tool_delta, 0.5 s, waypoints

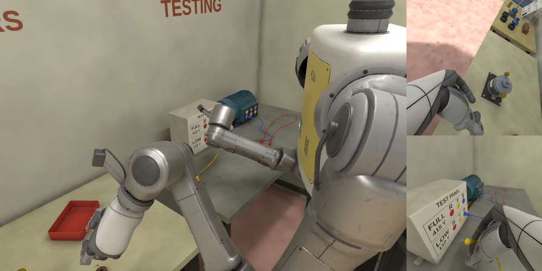R 16 533 1041, -44 83 34, 62 1 79, 0, tips 18 40 122, 19 62 124, 7 48 67, -11 46 60. L -246 424 421, -63 57 53, 16 -58 80, 9, tips 17 -33 122, 18 -69 123, 7 -47 80, -11 -44 71. Base. Camera 649, -2 45 90, 100 4 0

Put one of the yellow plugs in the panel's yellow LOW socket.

R480603528495504506501t501515494i503485492m500500500r500500500 L500500500500500500501t500500500i499500500m500500500r500500500 B500500500
